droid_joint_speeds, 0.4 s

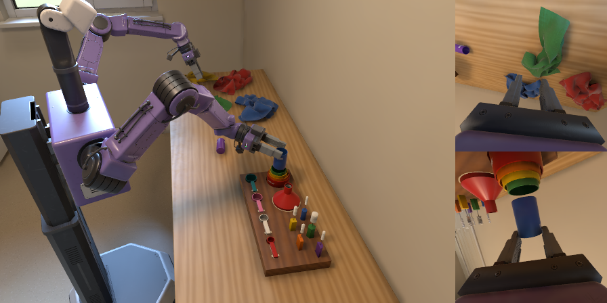R joints 139 6 23 105 39 91 -70, 617 -280 169, 65 -72 -25, 74 67 0, 44. L joints 151 41 11 82 -5 -67 -12, 595 374 178, 30 -30 -91, 45 88 -15, 37. Torso joints 691. Base. Camera 69 -991 844, 35 71 -61, 90 -45 0

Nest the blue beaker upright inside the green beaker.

[-0.07, 0.01, -0.01, 0.00, -0.06, -0.02, 0.10, 0.64, 0.00, 0.00, 0.00, 0.00, 0.00, 0.00, 0.00, 0.60, 0.000, 0.000, 0.000, 0.000]
